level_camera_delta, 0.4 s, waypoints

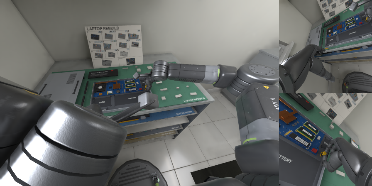R 59 430 438, 0 100 0, -20 0 98, 3, tips 18 33 106, 18 58 108, 6 44 64, -10 41 58, -22 41 52. L -102 288 107, 0 100 0, 60 0 -80, 96, tips 15 12 123, 21 -106 124, 4 -106 125, -13 -107 122, -28 -104 102. Base. Head -11 41. Camera 458, 2 74 67, 100 -2 0

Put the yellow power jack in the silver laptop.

R501509501500500500497t500503498i501495498m500500500r500500500l501499500 L500500500 B500500500
